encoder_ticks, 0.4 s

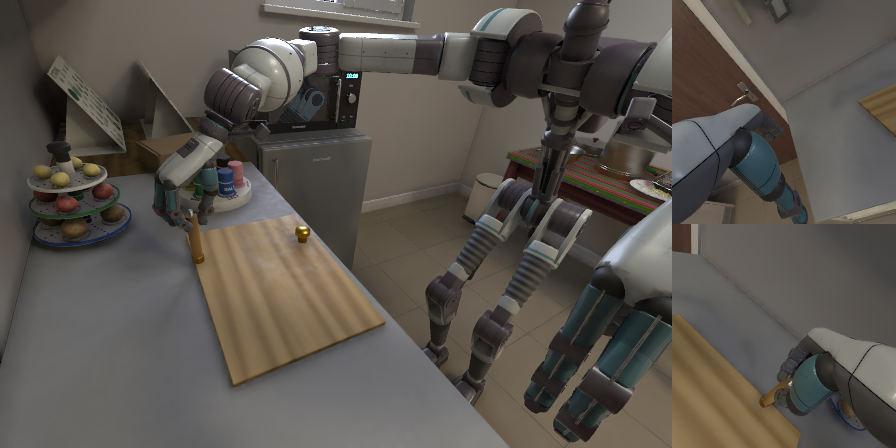R joints 111 51 -94 88 63 -52 42, 878 -290 939, 0 0 -100, 100 10 0, 12, tips 22 42 153, 30 74 154, 5 76 154. L joints 82 60 -42 115 56 -86 42, 721 318 1079, 0 0 -100, -100 0 0, 119, tips 22 14 152, 30 -130 154, 6 -130 154. Torso joints 454. Base. Camera 1030 312 1311, -56 -63 -53, -78 61 10
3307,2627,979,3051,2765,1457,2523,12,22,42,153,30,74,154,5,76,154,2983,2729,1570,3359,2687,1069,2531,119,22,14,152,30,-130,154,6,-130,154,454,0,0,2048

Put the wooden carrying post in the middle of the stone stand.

3311,2628,981,3052,2768,1452,2521,1,23,56,148,30,65,151,6,69,152,2983,2730,1570,3359,2687,1069,2531,119,22,14,152,30,-130,154,6,-130,154,454,0,0,2048
